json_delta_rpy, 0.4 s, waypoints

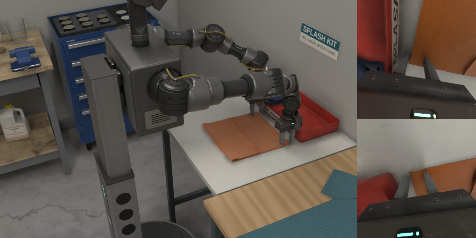R 633 -129 857, -1 1 -100, -100 1 1, 38. L 637 127 857, 0 0 -100, -100 2 0, 38. Base. Camera -326 -1337 1990, 29 78 -56, 92 -38 -5

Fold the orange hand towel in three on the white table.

{"right": {"position": {"x": 0.0, "y": -0.1, "z": -4.5}, "rotation": {"roll": 0.0, "pitch": -0.2, "yaw": 0.0}}, "left": {"position": {"x": -0.6, "y": -0.2, "z": -4.8}, "rotation": {"roll": 0.0, "pitch": -0.2, "yaw": 0.0}}}
